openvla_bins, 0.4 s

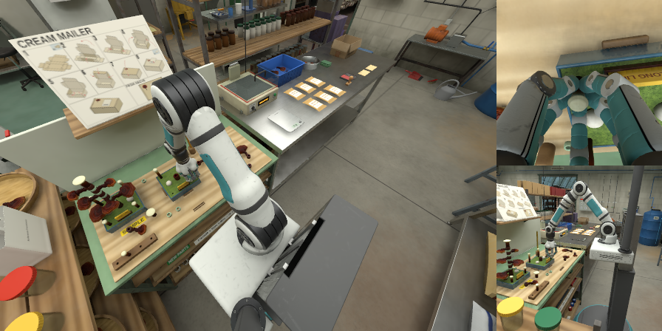R -307 59 908, 0 57 82, -94 -27 20, 9, tips 0 -13 147, 12 -4 146, 7 9 147, -7 10 147, -12 -4 147. Base. Camera 856, 0 -58 -81

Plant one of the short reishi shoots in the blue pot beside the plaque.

128 128 129 128 128 128 17 128 113 136 146 123 140 140 145 142 117 145 140 108 122 141 128 128 128
